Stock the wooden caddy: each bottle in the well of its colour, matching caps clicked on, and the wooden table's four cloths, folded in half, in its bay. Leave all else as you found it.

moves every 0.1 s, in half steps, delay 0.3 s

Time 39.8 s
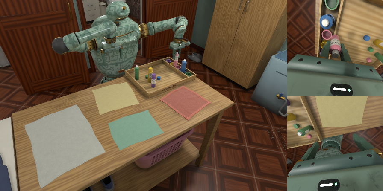C540 R450648520501600500415500447110e385608490 L563667563500600500415500447031e576621633

hold
hold
L500504502
L502510500
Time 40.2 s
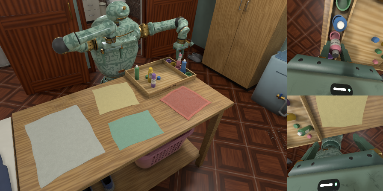C540 R451648520501600500415500447110e385608490 L569670567500600500415500447031e576624639

L502516500
L500518500
L500518500
L500520500
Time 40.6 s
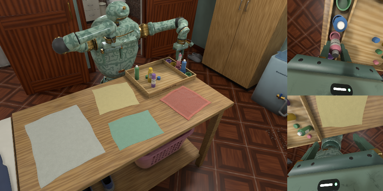C540 R450648520501600500415500447110e385608490 L569671567500600500415500447031e576625639

L500520502
L500520502
L500520500
L500518500
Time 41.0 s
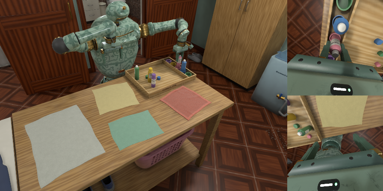C540 R450648520501600500415500447110e385608490 L569676567500600500415500447031e576626639

L500514500
L500510500
hold
hold
